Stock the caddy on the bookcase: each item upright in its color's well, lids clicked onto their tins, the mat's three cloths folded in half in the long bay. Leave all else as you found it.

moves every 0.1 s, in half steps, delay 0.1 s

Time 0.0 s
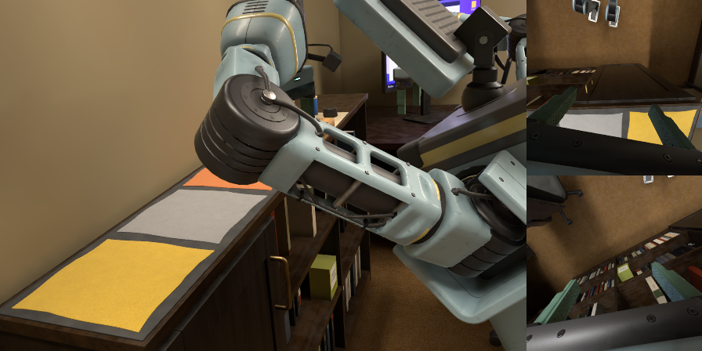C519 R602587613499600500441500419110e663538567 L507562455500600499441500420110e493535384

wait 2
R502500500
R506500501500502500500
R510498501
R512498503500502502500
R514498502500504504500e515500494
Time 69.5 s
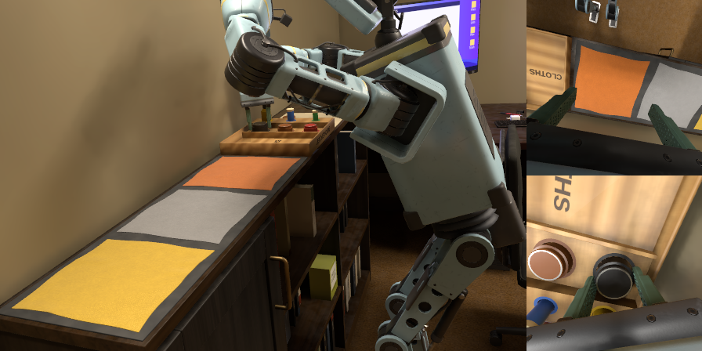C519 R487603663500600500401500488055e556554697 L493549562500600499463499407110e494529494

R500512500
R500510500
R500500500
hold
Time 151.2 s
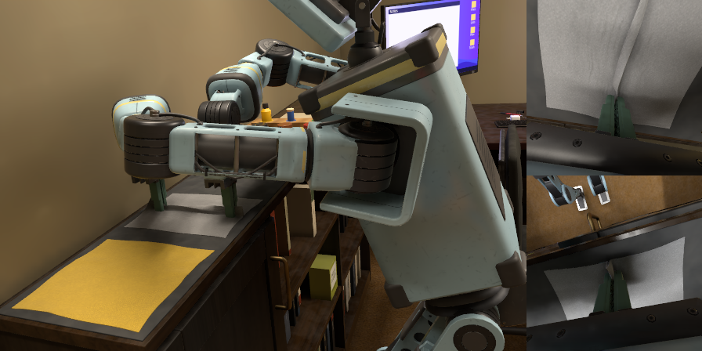C519 R473609494500600500461500408002e502537564 L431610513500600500460500408002e452551439

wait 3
R500494500 L498494500
R500480500 L498480500
R500458500 L498456500500498500500
R502442502 L500442500
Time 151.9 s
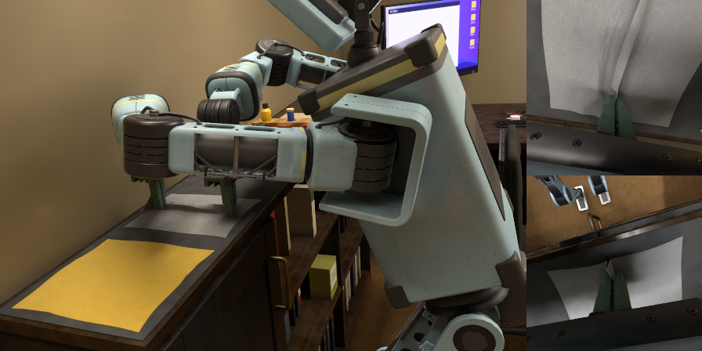C519 R473606494500600500461500408002e503535564 L430607513500600500461500408002e452549439

R502434502500498500500 L500436500500498500500
R500434502e514466498 L500434500
R500434500500498498500 L500434498500498500500e509462505
R500434500 L500436498
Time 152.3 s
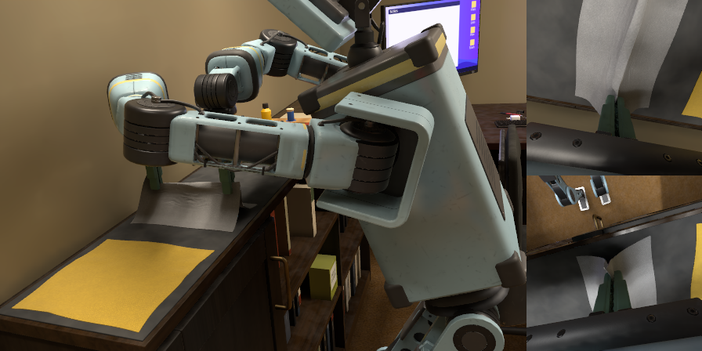C519 R473592495500600500462500407002e506529564 L431593513500600500462500408002e454543439

R500434500 L498434500500498500500
R500436502500498500500 L498436500
R500438502 L500440498500498500500
R500444500 L500446498
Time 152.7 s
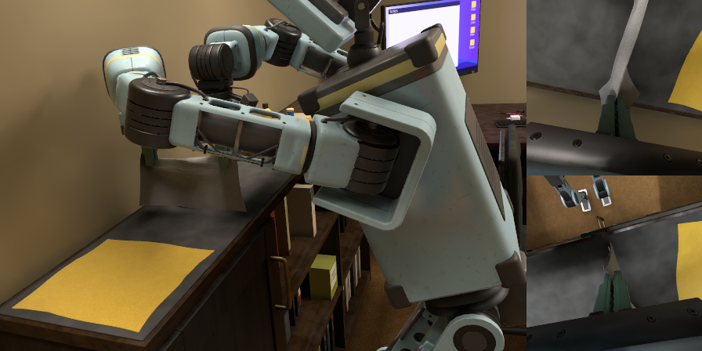C519 R473578495500600500463500407002e508524564 L430579513500600500463500407002e456537441

R500458500 L500458500500498500500
R500474500 L500472500
R500488500 L500488500
R500496500 L498496500
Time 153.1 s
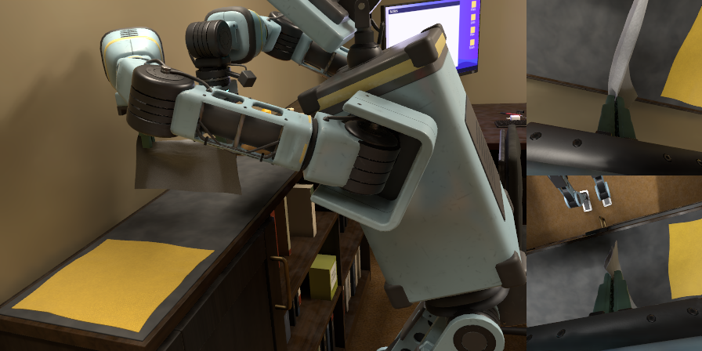C519 R474569495500600500463500407002e510521563 L430571513500600500464500407002e457534442

hold
hold
hold
L500502500
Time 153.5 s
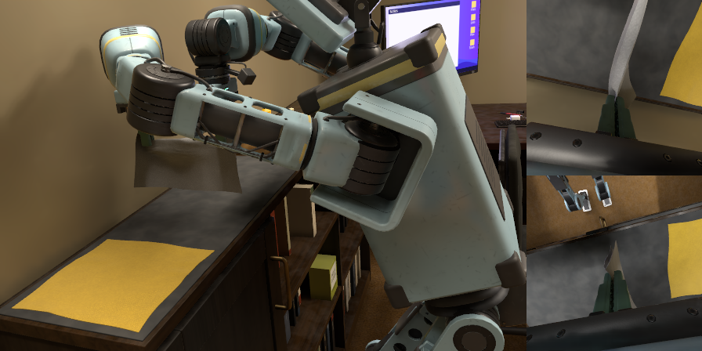C519 R474569495500600500463500407002e510521563 L430570513500600500464500407002e457534443

hold
B500498500
B500494500
B500489500
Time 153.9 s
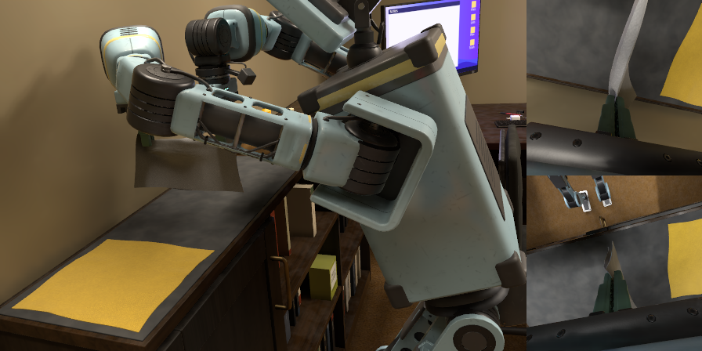C519 R474569495500600500463500407002e510521564 L430571513500600500464500407002e457534443

B501485500
B501481500
B500478500
B500474500
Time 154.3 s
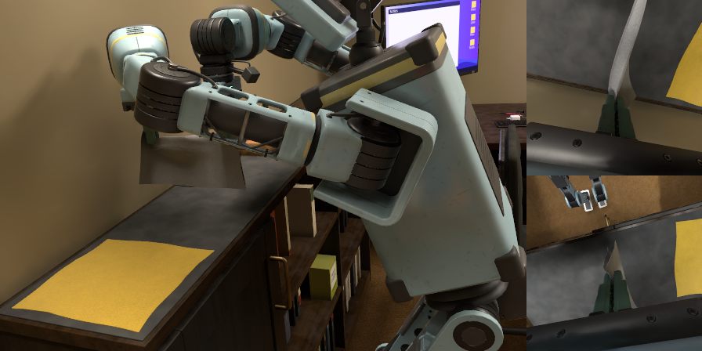C519 R476569502500600500463500407002e513521571 L433571520500600500464500407002e460534451

B501471500
B501469500
B501467500
B501465500
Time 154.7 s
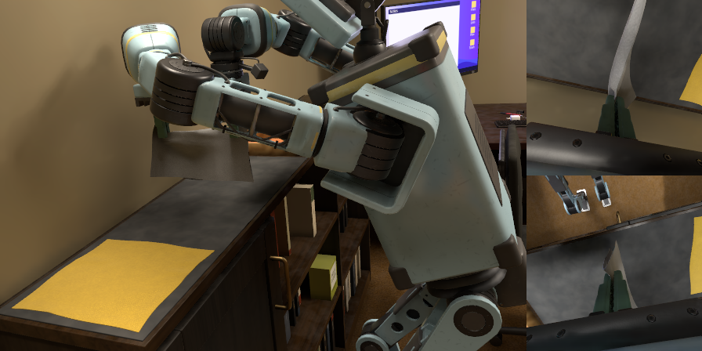C519 R480569514500600500463500407002e517521584 L437571532500600500464500407002e465534463

B501463500
B501462500
B501462500
B501462500
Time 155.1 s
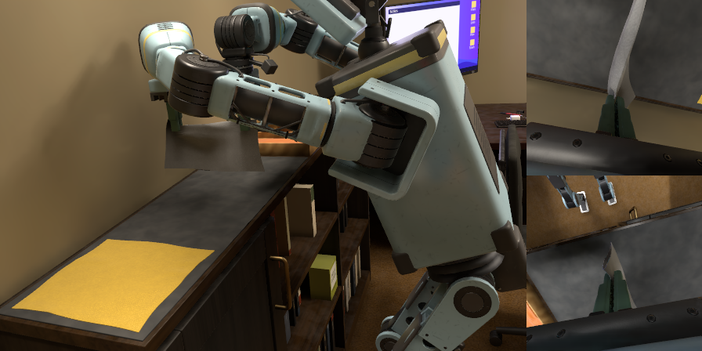C519 R486569529500600500463500407002e523521599 L443571547500600500464500407002e470534478

B501462500
B501462500
B501464500
B501465500
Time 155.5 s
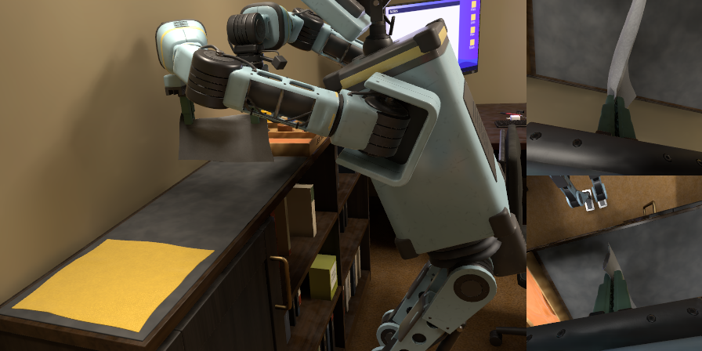C519 R492569545500600500463500407002e528521614 L448571562500600500464500407002e476534494

B501468500
B500470500
B500473500
B501476500
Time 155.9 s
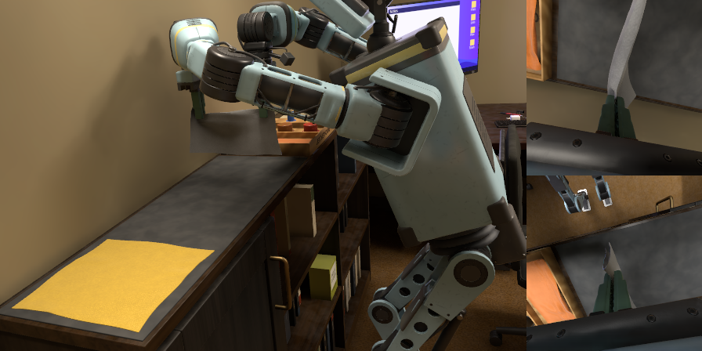C519 R496569558500600500463500407002e533521627 L453571575500600500464500407002e480534506

B501480500
B500484500
B500488500
B500491500
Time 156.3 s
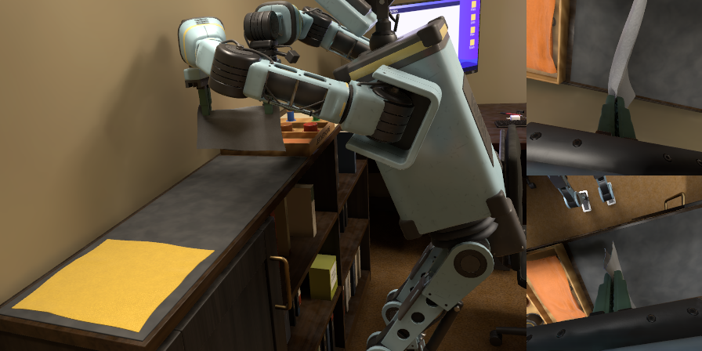C519 R499569566500600500463500407002e536521634 L456571583500600500464500407002e483534513

B500495500
hold
hold
hold
